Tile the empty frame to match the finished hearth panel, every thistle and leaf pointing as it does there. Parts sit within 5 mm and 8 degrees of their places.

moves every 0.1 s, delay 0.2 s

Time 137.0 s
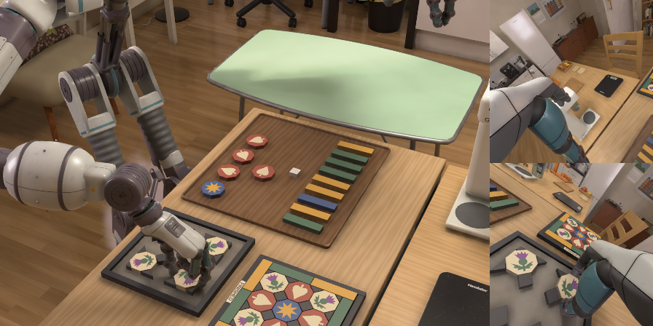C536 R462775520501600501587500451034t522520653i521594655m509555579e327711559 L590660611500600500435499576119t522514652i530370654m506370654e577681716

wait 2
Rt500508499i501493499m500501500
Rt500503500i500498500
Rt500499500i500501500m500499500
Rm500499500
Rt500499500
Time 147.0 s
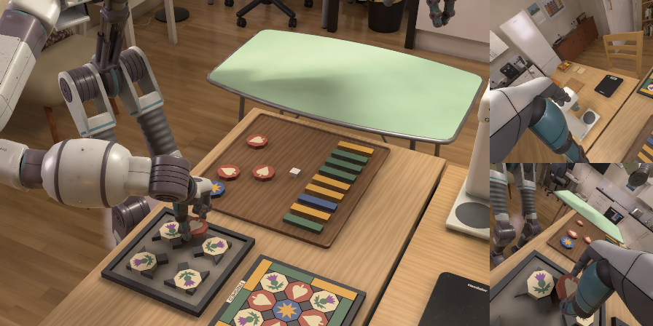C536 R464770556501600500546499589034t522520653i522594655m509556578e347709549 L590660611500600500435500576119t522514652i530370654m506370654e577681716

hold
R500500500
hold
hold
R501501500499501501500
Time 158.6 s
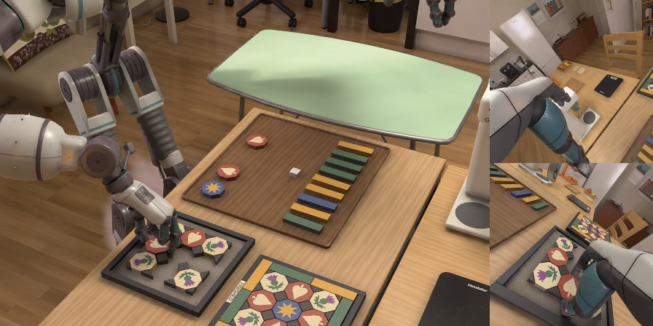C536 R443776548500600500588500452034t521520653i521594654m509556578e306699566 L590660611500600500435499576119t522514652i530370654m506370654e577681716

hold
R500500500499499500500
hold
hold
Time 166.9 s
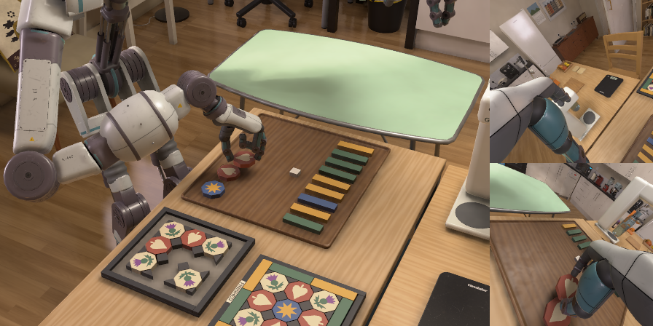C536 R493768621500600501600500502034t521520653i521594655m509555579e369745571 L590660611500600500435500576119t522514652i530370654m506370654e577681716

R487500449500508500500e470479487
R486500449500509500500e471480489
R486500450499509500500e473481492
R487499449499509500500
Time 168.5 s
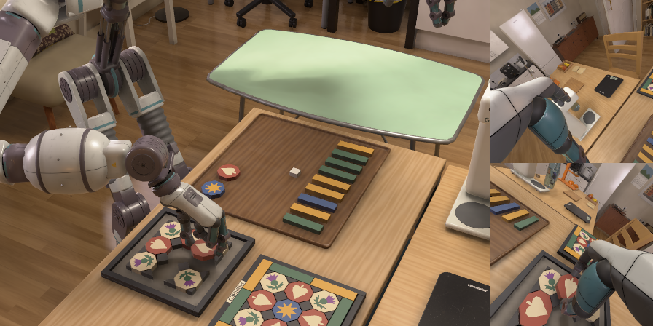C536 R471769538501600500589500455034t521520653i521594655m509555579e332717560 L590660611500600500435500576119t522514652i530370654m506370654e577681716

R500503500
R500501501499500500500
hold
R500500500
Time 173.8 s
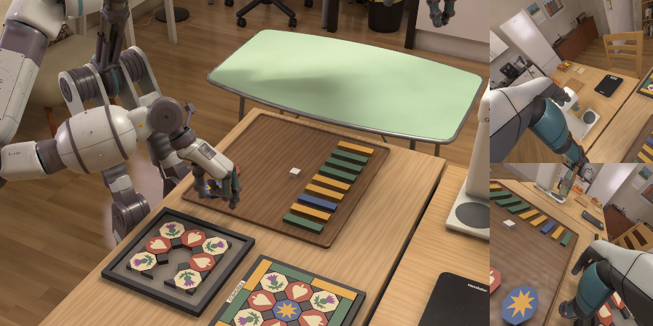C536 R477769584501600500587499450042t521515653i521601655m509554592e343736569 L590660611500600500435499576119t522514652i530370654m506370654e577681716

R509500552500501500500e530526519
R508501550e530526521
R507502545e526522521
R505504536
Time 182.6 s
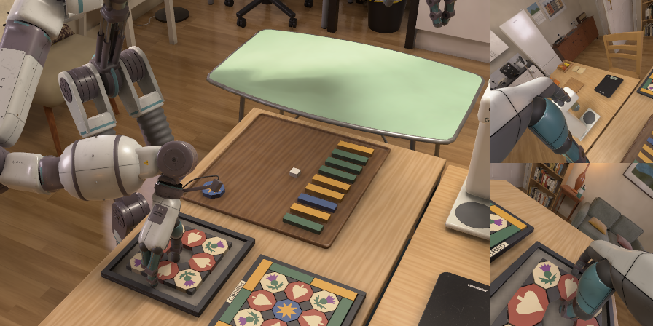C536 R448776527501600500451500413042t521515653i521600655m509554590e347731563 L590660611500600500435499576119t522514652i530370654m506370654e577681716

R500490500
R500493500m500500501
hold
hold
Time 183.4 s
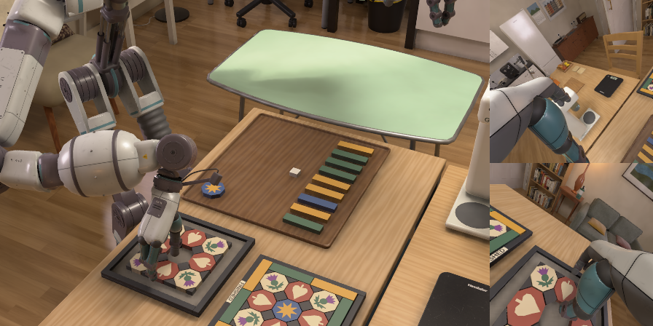C536 R448771527501600500451500413043t521515653i521602655m509555593e347730562 L590660611500600500435499576119t522514652i530370654m506370654e577681716

R527496522500489500500t500489500i500511500e516500495
R537499531500485500500t500489500i500511500e524506498
R541500535500483500500t500489500i500508501e527508499
R542500535500483500500t500492500i500507500e529508500
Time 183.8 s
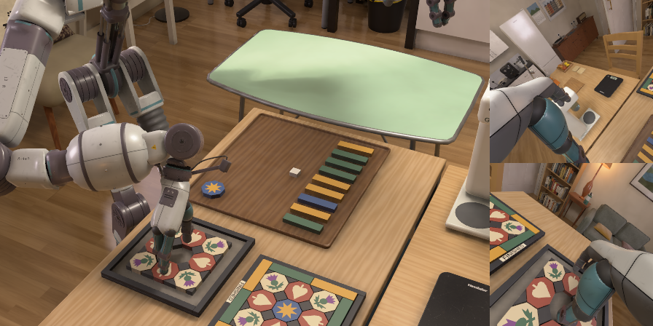C536 R457769534501600500462500407062t521502653i521615655m509555593e351729560 L590660611500600500435499576119t522514652i530370654m506370654e577681716

R542501535501483500500e529507501
R542500535501482499500e530506501
R541501536500482499500e530506501
R541500535500483499500e531506502
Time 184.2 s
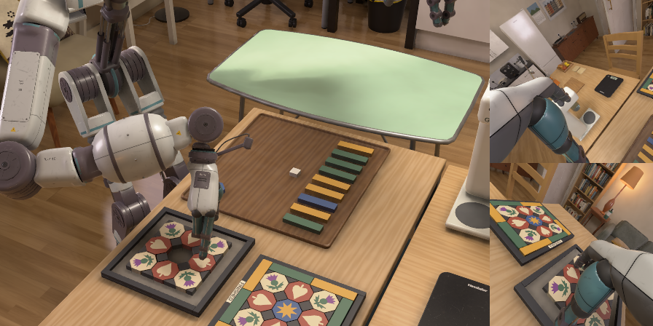C536 R475769549500600500487500401077t521492653i521624655m509555593e364732560 L590660611500600500435500576119t522514652i530370654m506370654e577681716

R542499535501483500500e532504503
R542500535501482500500e532503503
R542501535500482499500e532503503
R541501535500483499500e532503504
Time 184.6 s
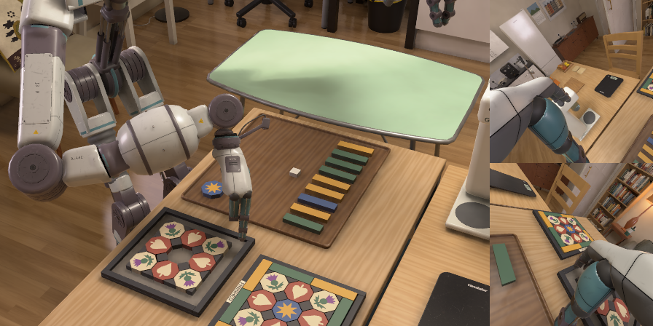C536 R493769565500600500513500401077t521492653i521624655m509555593e378734561 L590660611500600500435499576119t522514652i530370654m506370654e577681716

R541500535501483499500e533501505
R542499535501483499500e533500506
R541500535501483499500e533500507
R541500535500482499500e533499507
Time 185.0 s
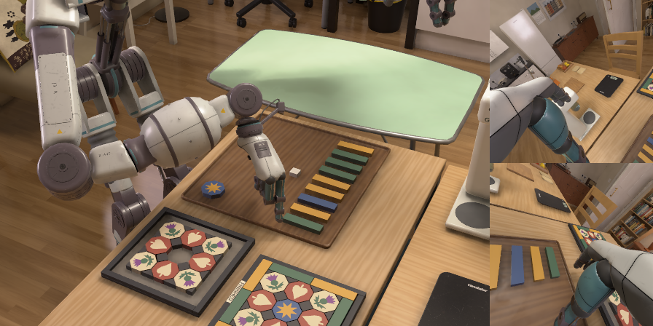C536 R511769580500600500538500407077t521492653i521624655m509555593e393735562 L590660611500600500435499576119t522514652i530370654m506370654e577681716

R542501534500482499500e533498508
R542500535501483499500e534497509
R541500535501483499500e534496510
R541501535501483499500e533495511
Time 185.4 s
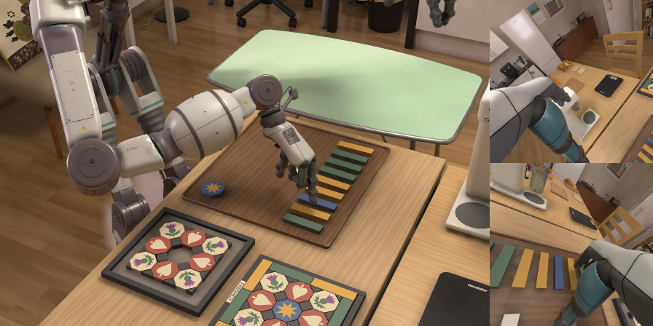C536 R529769595500600500561500420077t521492653i521624655m509555593e408734565 L590660611500600500435499576119t522514652i530370654m506370654e577681716

R542501534501483499500e533494512
R541501533501483499500e532494513
R535503529500485499500e527496512
R527504523500488499500e521497510
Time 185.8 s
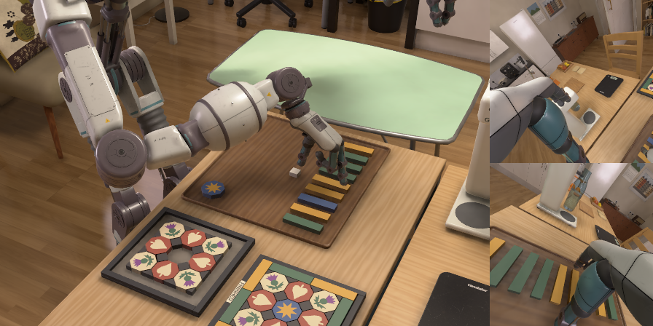C536 R547769610500600500579500438077t521492653i521624655m509555593e423732570 L590660611500600500435499576119t522514652i530370654m506370654e577681716

R515506513
R505506503501498499500
R500504500
hold
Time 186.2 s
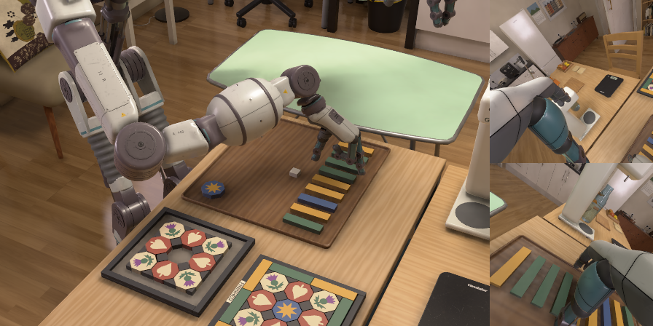C536 R557771618500600500587500450077t521492653i521624655m509555593e433730574 L591660611500600500435499576119t522514652i530370654m506370654e577681716

hold
hold
R500506501
R500512501
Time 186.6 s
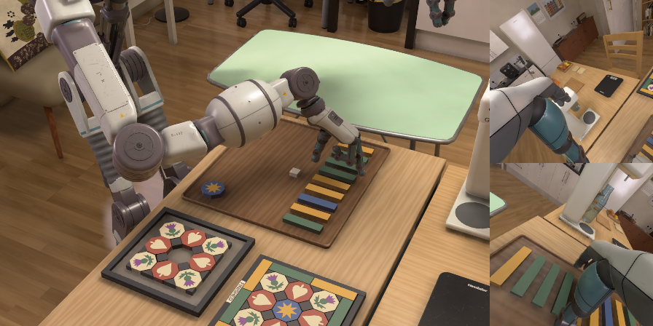C536 R557772618501600500587499450077t521492653i521624655m509555593e432731574 L590660611500600500435500576119t522514652i530370654m506370654e577681716

R500516501
R500514500
R500509500
hold
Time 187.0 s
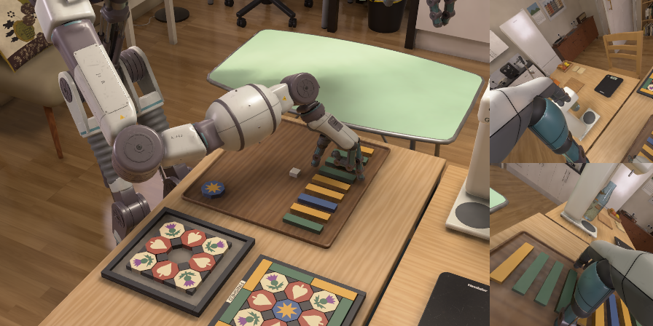C536 R557777618501600500587500450077t521492653i521624655m509555593e431733576 L590660611500600500435499576119t522514652i530370654m506370654e577681716

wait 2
Rt500503500i500497500
Rt500505500i500495500
Ri500496500
Rt500504500i500496500
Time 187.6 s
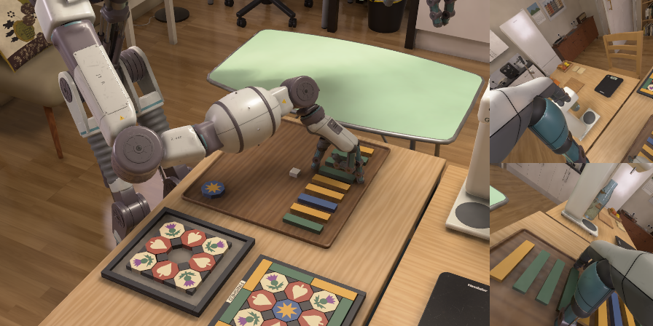C536 R557778618501600500587499450075t521493653i521622655m509555593e431734576 L590660611500600500435499576119t522514652i530370654m506370654e577681716

Rt500504500i500496500
Rt500504500i500496500
Rt500502500i500498500m500500499
Rt500506501i500495501m500500497
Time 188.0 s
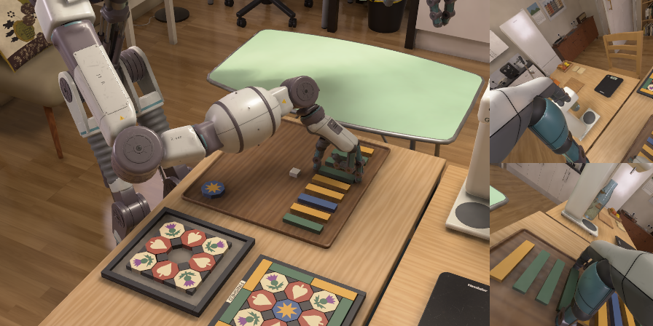C536 R557778618501600500587499450068t521498653i521617655m509555593e431734576 L590660611500600500435499576119t522514652i530370654m506370654e577681716

Rt500509502i500491502m500499496
Rm500500496
R500498500t500510501i501490501m500500496
R500496500m500500496
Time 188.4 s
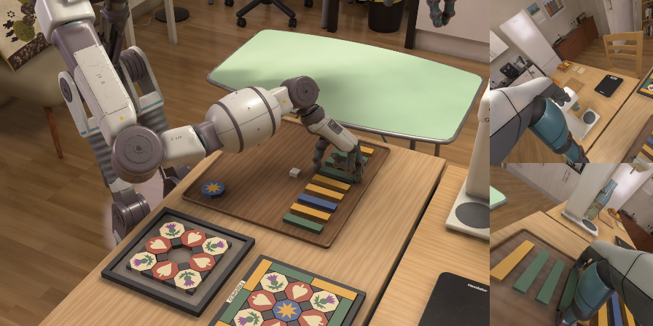C536 R557778618501600500587499450066t521499653i521617655m509555591e431734576 L590660611500600500435499576119t522514652i530370654m506370654e577681716

R499491499m500500496
R497485497m500500496e501492493
R490482490e494490487
R480482479m500500496e481491480
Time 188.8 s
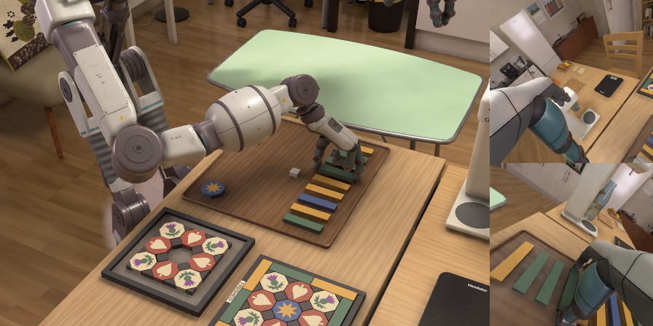C536 R557776618501600500587499450065t521499654i522616655m509554585e431733576 L590660611500600500435499576119t522514652i530370654m506370654e577681716

R469487469e468493476
R464492463e460494474
R462496461m500501498e456494475
R461499461e454493477
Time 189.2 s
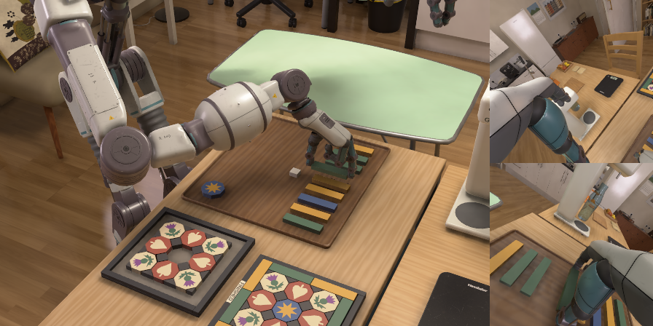C536 R549769610501600500587499450065t521499654i522616655m509555580e423730568 L591660611499600500435499576119t522514652i530370654m506370654e577681716

R461499460500499501500e452491478
R461500460e452490481
R461501461e452489483
R461500461e451487485
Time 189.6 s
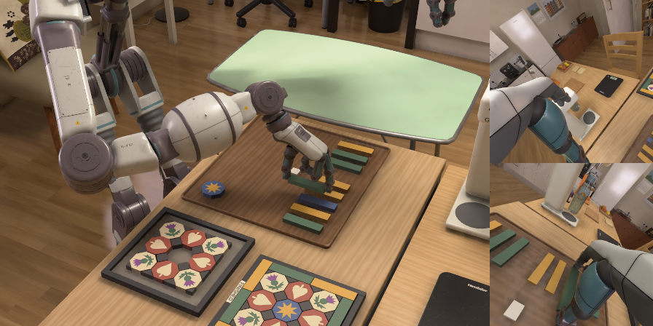C536 R532768593501600500587499451066t521499654i522616655m509556578e403727558 L590660611500600500435500576119t522514652i530370654m506370654e577681716

R461500460e451485486
R462499460e452483488
R462500461e452483491
R462500461e452482493
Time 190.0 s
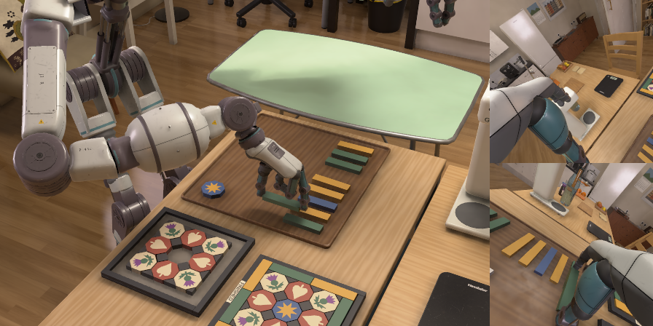C536 R515768577501600500587499451066t521499654i522616655m509556578e382721551 L590660611500600500435500576119t522514652i530370654m506370654e577681716

R461500460e453480495
R461501460e454479496
R461500461
R461500461
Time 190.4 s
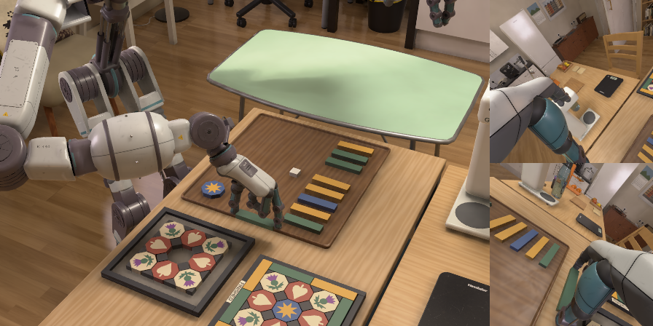C536 R499768560501600500587499451066t521499654i522616655m509556578e361713548 L590660611499600500435499576119t522514652i530370654m506370654e577681716

R461499460
R461500460e462475502
R461500461
R462499461500499500500
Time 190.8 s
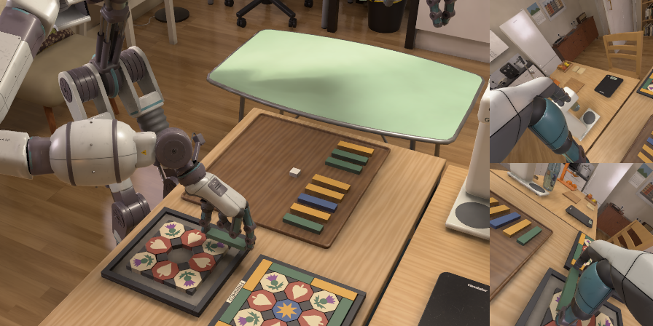C536 R482768543501600500587499451066t521499654i522616655m509556578e343705549 L590660611500600500435500576119t522514652i530370654m506370654e577681716

R461501461
R461501460
R465503464
R472506472
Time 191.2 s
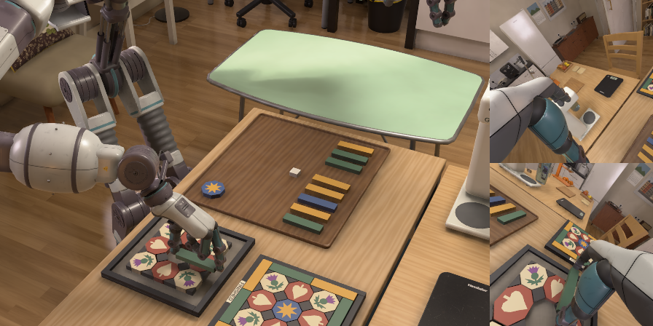C536 R465768526501600500588499452066t521499654i522616655m509556578e328695551 L590660611500600500435500576119t522514652i530370654m506370654e577681716

R482508482
R492507492e497496500
R498505498
R500502500
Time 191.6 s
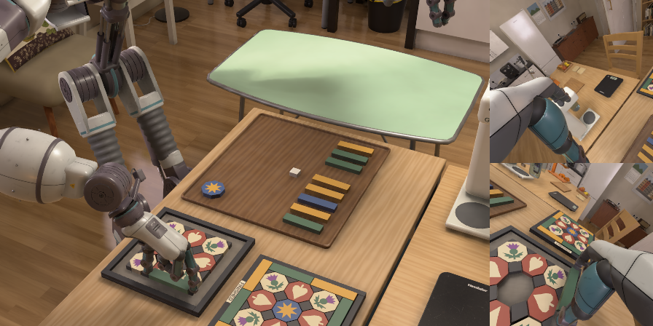C536 R453771514501600500588499452066t521499654i522616655m509556578e321690553 L590660611500600500435500576119t522514652i530370654m506370654e577681716

hold
hold
hold
R499500501t502510501i500491501
R499501501
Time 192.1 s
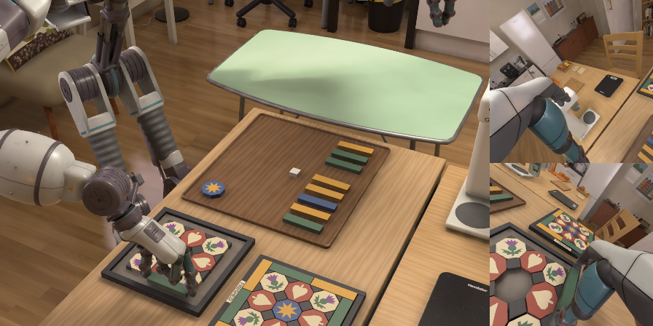C536 R452772513501600500588499452066t521499654i522616655m509556578e321690553 L590660611500600500435500576119t522514652i530370654m506370654e577681716

R499503500
R500504500
R500506500t499510501
R500508500
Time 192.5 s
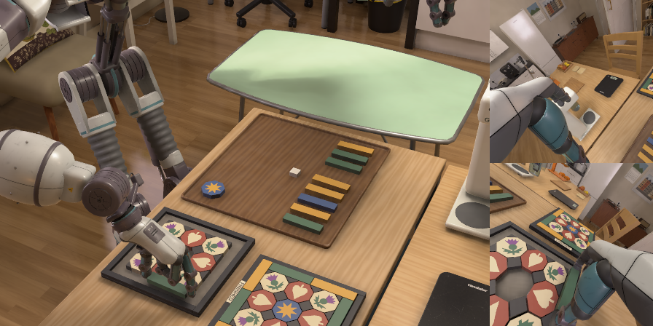C536 R452773514501600500588499452066t523499654i521616655m509556578e321690553 L590660611500600500435499576119t522514652i530370654m506370654e577681716

R500508500
R500507500
hold
R500501501
